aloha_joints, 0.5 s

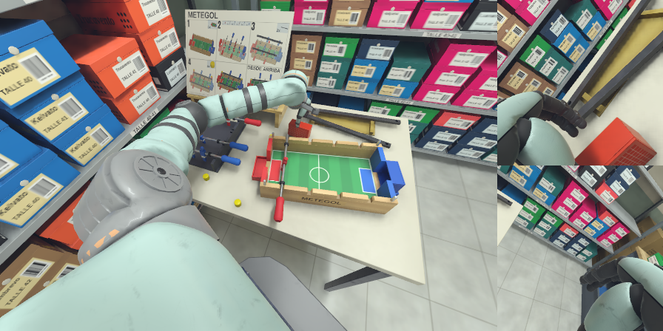R joints 127 80 -103 116 -115 75 -136, 502 -214 327, 0 0 -100, 100 0 0, 81, tips 13 -10 103, 18 89 104, 3 90 105. L joints 45 59 -35 89 65 -81 73, 593 363 80, 0 0 -100, -96 -27 0, 50, tips 12 -8 104, 18 -71 106, 3 -71 105. Torso joints 254. Base. Head 48 49. Camera 104 58 553, 35 49 -80, 74 -67 -9
[0.793, 1.038, -0.615, 1.558, 1.126, -1.410, 1.266, 0.63, 0.012, -0.008, 0.104, 0.018, -0.071, 0.106, 0.003, -0.071, 0.105, 2.217, 1.388, -1.800, 2.016, -2.015, 1.308, -2.381, 1.00, 0.013, -0.010, 0.103, 0.018, 0.089, 0.104, 0.003, 0.090, 0.105, 0.254, 0.000, 0.000, 0.000, 0.833, 0.849]

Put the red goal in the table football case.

[0.768, 1.016, -0.625, 1.534, 1.080, -1.356, 1.240, 0.42, 0.013, -0.017, 0.104, 0.018, -0.062, 0.106, 0.003, -0.062, 0.105, 2.217, 1.388, -1.800, 2.017, -2.015, 1.309, -2.381, 1.00, 0.013, -0.010, 0.103, 0.018, 0.089, 0.104, 0.003, 0.090, 0.105, 0.254, 0.000, 0.000, 0.000, 0.833, 0.849]
